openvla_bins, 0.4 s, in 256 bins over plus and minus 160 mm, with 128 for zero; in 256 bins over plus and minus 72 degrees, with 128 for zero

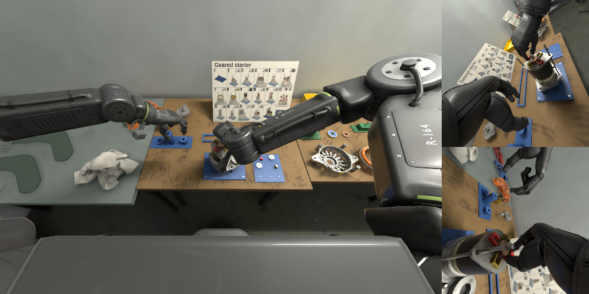R 15 -28 540, 21 19 96, -67 -69 28, 1, tips 14 29 104, 15 48 106, 5 38 52, -9 36 47, -18 35 43. L -158 -44 519, 0 55 83, -82 47 -31, 39, tips 13 -14 104, 20 -65 105, 5 -66 105, -8 -34 56, -18 -33 50. Base. Head 0 56. Camera 623, 0 -56 -83

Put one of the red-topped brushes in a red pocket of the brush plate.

128 128 127 128 128 128 31 128 122 128 127 135 127 128 127 130 128 128 129 128 128 129 128 128 128 128 128 128 123 128 128 128 128 128 128 128 128 128 128 128 128 128 128 128 128 128 128 128 128
